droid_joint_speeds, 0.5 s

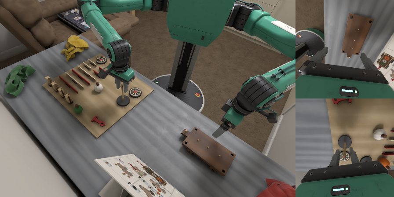R joints 95 41 -95 93 -87 88 -116, 633 -219 114, 0 0 -100, -22 -98 0, 32. L joints 99 38 -95 78 102 -89 -70, 692 235 161, -2 -11 -99, 94 -34 1, 110. Torso joints 551. Camera 1125 46 724, -61 -17 -78, -34 94 6

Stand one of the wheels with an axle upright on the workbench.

[0.00, 0.00, 0.00, 0.00, 0.00, 0.00, 0.00, 1.00, 0.00, 0.00, 0.00, 0.00, 0.00, 0.00, 0.00, 0.00, 0.000]
